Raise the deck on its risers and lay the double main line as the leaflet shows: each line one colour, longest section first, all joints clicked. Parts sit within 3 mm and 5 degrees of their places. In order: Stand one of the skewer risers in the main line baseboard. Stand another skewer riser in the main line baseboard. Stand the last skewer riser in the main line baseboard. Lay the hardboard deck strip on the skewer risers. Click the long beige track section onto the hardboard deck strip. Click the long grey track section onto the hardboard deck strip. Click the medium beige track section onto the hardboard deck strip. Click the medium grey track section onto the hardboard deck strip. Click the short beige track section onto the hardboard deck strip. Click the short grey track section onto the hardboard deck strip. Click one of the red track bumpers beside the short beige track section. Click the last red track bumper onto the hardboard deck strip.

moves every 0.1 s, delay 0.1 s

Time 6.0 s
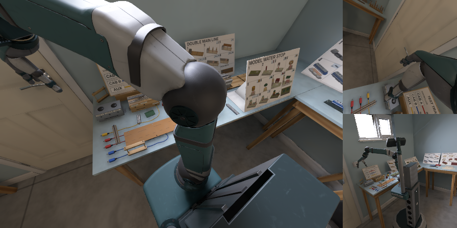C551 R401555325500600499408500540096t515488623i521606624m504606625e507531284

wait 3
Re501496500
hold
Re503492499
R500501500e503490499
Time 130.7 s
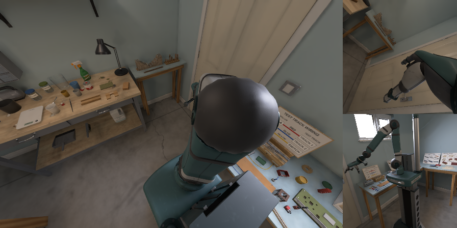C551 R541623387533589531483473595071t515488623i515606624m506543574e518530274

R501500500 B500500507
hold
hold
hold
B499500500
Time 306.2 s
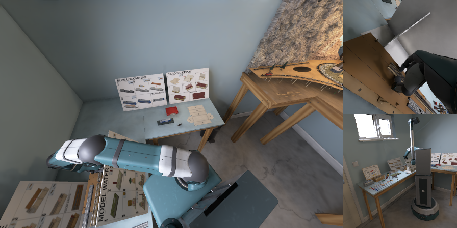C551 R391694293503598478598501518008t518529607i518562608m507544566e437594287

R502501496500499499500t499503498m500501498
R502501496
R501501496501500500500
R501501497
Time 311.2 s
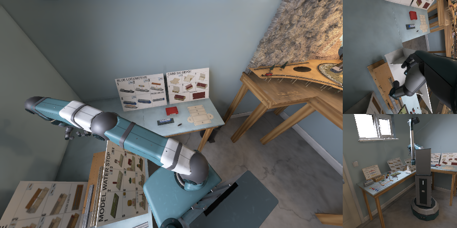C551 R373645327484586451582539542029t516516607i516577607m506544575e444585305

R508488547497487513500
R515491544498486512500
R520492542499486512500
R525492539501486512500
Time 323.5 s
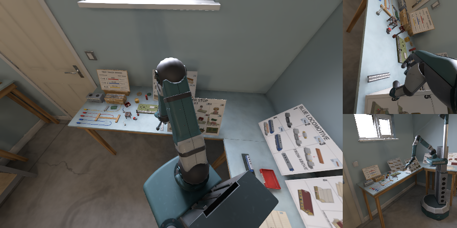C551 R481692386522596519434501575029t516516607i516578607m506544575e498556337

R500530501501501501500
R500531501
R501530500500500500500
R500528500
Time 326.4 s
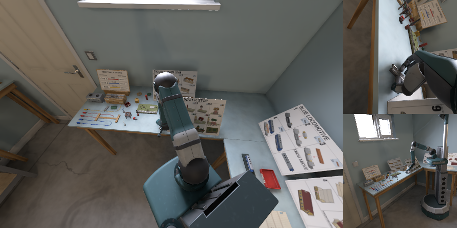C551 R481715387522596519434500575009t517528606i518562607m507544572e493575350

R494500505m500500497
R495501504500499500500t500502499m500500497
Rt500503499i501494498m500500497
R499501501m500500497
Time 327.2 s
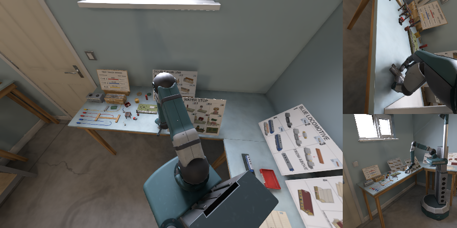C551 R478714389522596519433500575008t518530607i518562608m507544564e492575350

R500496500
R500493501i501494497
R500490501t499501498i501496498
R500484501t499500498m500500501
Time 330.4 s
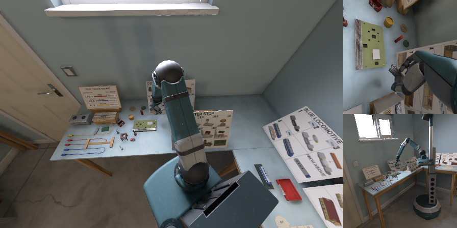C551 R474684401534593487435533569009t518528606i518562608m507544566e498557334

B530500485
R500499498 B515500492
hold
hold
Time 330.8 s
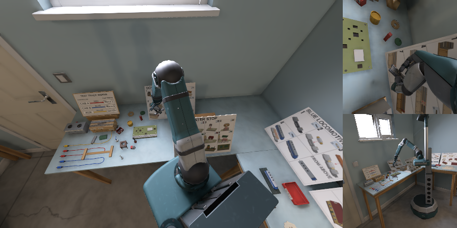C551 R474684401534593487436533569009t518528606i518562608m507544566e498557336

R501499499
hold
hold
hold
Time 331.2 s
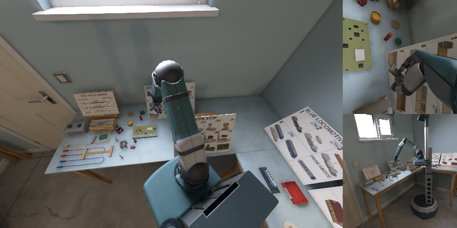C551 R474684401534593487435533569009t518528606i518562608m507544566e497557337

hold
hold
R500499500
R502491499499502500500
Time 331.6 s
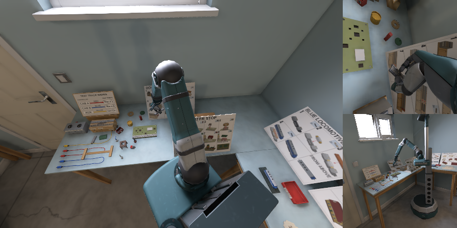C551 R474683401534593487435533569009t518528606i518562608m507544566e497557337

R506482498498505501500
R510479497497509501500
R514481496496512502500
R516484496495515502500
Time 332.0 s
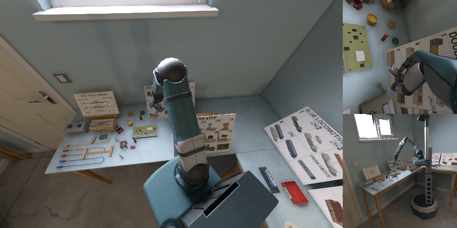C551 R476676400531593481442534574009t518528606i518562608m507544566e499553334

R518487495494517502500
R518489495494518502500
R518490496495518502500
R518492497495518502500
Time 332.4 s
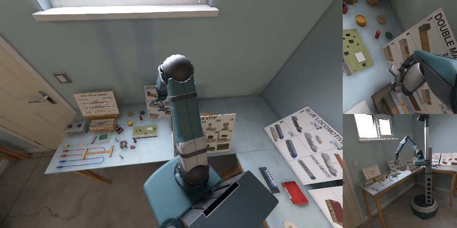C551 R484670397520592466463539584009t518528606i518562608m507544566e505549331

R518494496494518502500
R517494496494518501500
R517495497495517501500
R517496497495518501500
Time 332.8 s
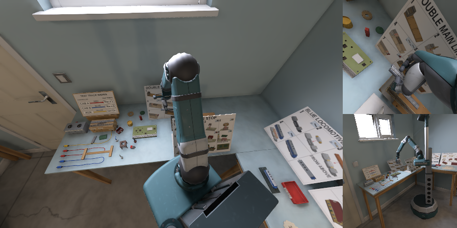C551 R490668395509589456482545588009t518528606i518562608m507544566e507548330

R517496496495518501500
R516496497495518501500
R516497497495518501500
R516497497495518501500
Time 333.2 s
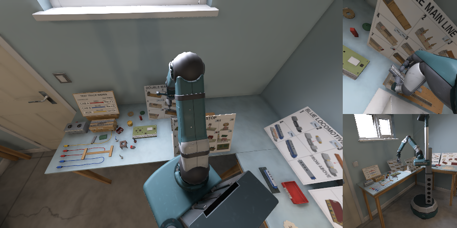C551 R496666393494586449505551586009t518528606i518562608m507544566e511547330

R515497497495517500500
R515498497495518500500
R515499497495518500500
R515498498495518500500
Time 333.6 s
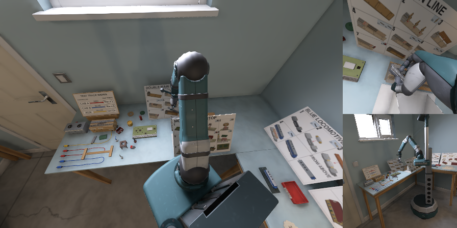C551 R503665391478582447529558576009t518528606i518562608m507544566e515547330

R515498498495518500500
R515499497495518500500
R514499497495517499500
R514499498495517499500
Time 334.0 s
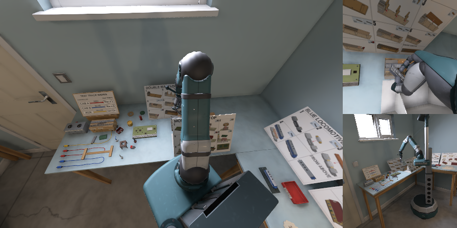C551 R508665390465578448546562563009t518528606i518562608m507544566e517547330

R514499498495518499500
R514499498495518499500
R513500498495518499500
R513500498495518498500
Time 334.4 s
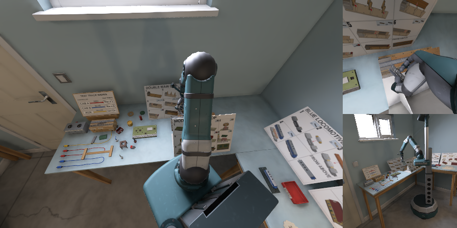C551 R513664390453575454561565544009t518528606i518562608m507544566e520548331

R513500498495518498500
R513500498495517498500
R512500499496516498500
R507500499497510498500
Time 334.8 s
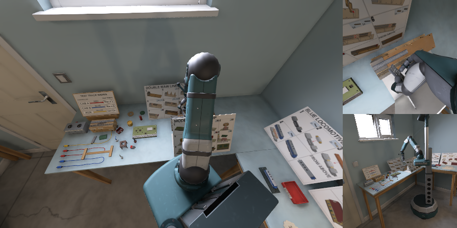C551 R519664389443574463573566519009t518528606i518562608m507544566e524549332

hold
hold
R499500501500500500500
hold
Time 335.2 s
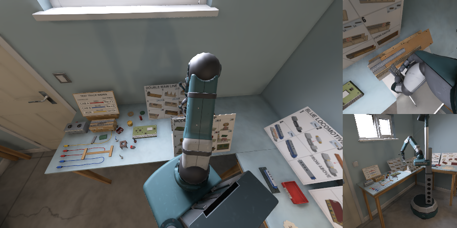C551 R520664389442573464574566516009t518528606i518562608m507544566e524549332

R501500500500501500500
R506500499498507499500
R511500499496514498500
R513500499495517497500
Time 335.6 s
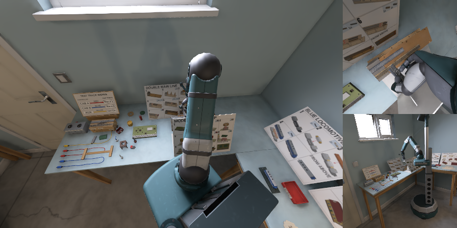C551 R522664389441573467575565509009t518528606i518562608m507544566e525549332

R513501500495518497500
R513501499494518497500
R513501500494517496500
R513501500494517496500
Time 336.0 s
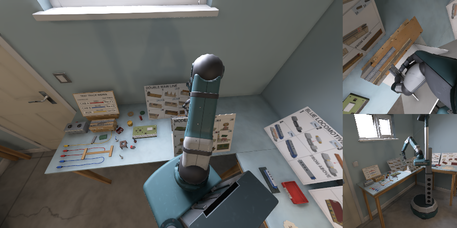C551 R527664389436574477577562484009t518528606i518562608m507544566e527551334

R512502500494517496500
R512502501494517496500
R513502501494517495500
R513502501494517495500
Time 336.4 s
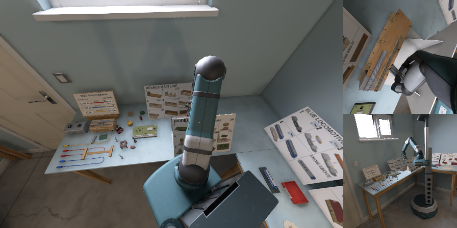C551 R533665390436576487573555459009t518528606i518562608m507544566e530553336

R513503501494517495500
R513503503494517495500
R513503503493516495500
R513503503493516495500
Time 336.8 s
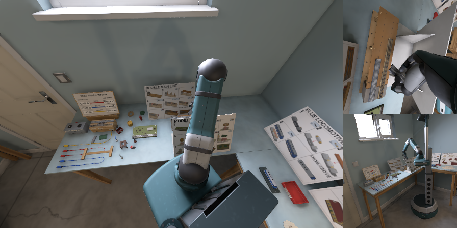C551 R539666391439579496564545437009t518528606i518562608m507544566e533556339

R514504503493516494500
R514504503493516494500
R514505503493516494500
R514506504493516493500
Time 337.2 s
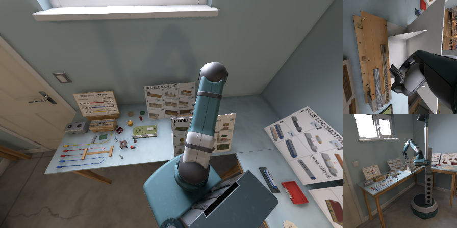C551 R545668392446584501549533419009t518528606i518562608m507544566e537561342

R515507505493516493500
R515508505492516493500
R516509506492515493500
R516511506492515493500t499501500i501496498m500500501
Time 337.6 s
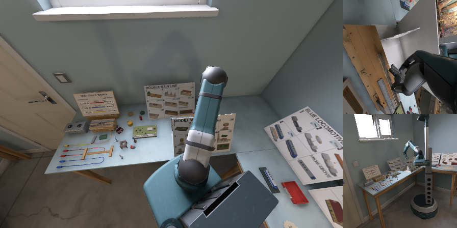C551 R552672394455589503531519407009t518528606i518562608m507544566e540568347

R516513507493515493500
R515515507493513493500
R514517506494512494500i500497498
R511519505495509495500
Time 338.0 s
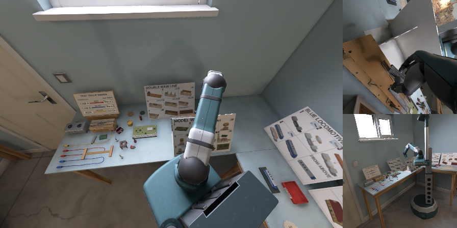C551 R560677397464593501512506401009t517528607i518561608m507544567e545578351

R509520504496507496500
R505518503498504497500
R502514502499502499500
R500507500
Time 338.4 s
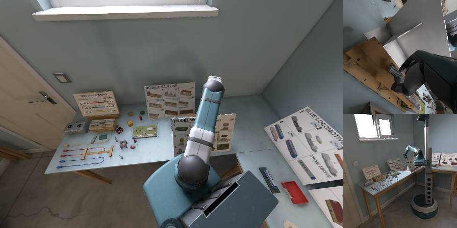C551 R563685398469595500503501400009t517528607i518561607m507544567e547589355

R500503500
R500500500
hold
hold
hold
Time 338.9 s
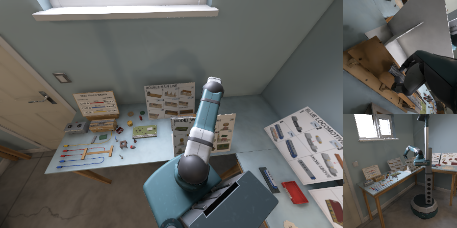C551 R563687398469595499503500400009t517528607i518561607m507544567e548590355

R497506500501501498500
R495512500502501497500
R496515500502501498500
R498514499
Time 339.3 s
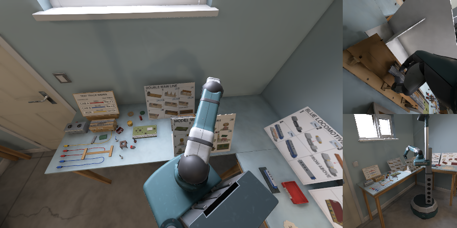C551 R562691398472596502502502400009t517528607i518561607m507544567e547591356

R500510499
R500505500501500500500
hold
Rt500502499m500500499
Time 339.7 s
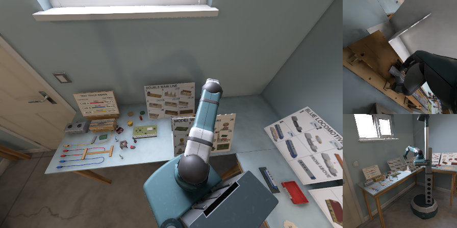C551 R562693399472596502502503400009t517528607i518561607m507544567e547592356

R501503500t500503498i501496498m500501498
Ri501495498
R501502500500500500500i501496499
R501501500t499501500i500499500m500499501
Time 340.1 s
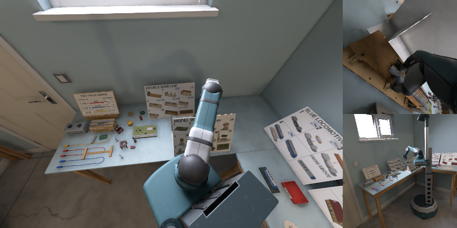C551 R562693399472596502502503400009t518529607i518562607m507545565e547592356

Rt500498500i500501500
R501500500t500496501i500503500
hold
Rt500499500
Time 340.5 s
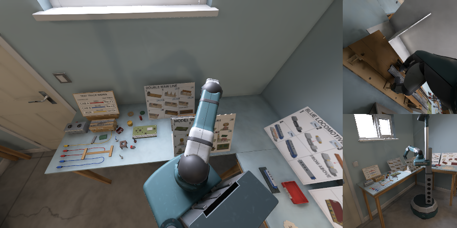C551 R562693399472596502502503400012t518526608i518564607m507544566e547592356

R501501499
R501501499500499501500t500506499i500496501m500500508
R501501501498495505500t500506499
R501502502497492509500i500496500
R501502502498494507500t500503500i501495500
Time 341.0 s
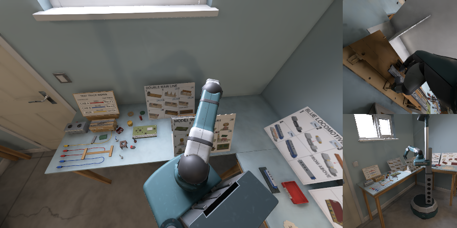C551 R562693399467595499506501400007t518531607i518562608m507543573e548596357

Rt500501500i501494500
R500501500500499501500t500499499i501497498
Rt500501498i501496497m500500498
R500502501t501504498i501496498m500500497
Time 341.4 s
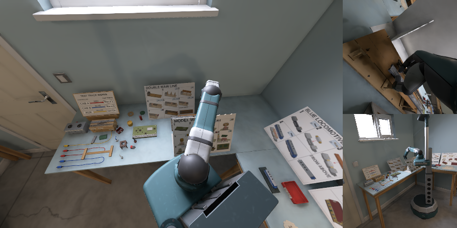C551 R562693399463593496510500400004t517532607i518558608m507544574e548597358

Rm500500497
R500501499500501499500m500500497
R499501498500503497500t500503499m500500497
R498501498501505494500t500503499i500497499m500500497
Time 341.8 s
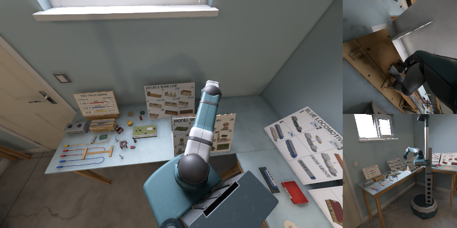C551 R562693399464593496510500400001t518534606i519556606m507544571e548597357

R498501498t500504499i500496499m500500497
R498501499500502498500m500500497
Rm500500497
hold
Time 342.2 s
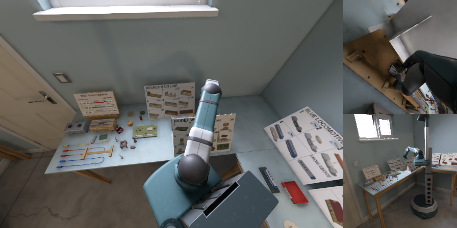C551 R561693398469595499505500400001t517534606i519556607m507544567e547594357

Rt501504498m500501498
hold
hold
R499502499500502498500
R499501499500504496500
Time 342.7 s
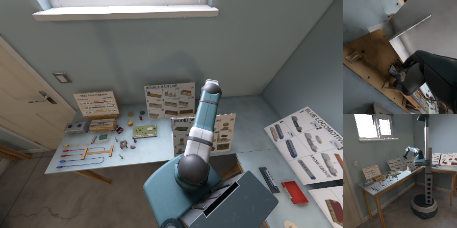C551 R561693398470595499503500400001t518534606i519556607m507545564e547594357

R499501500500504496500
hold
hold
hold
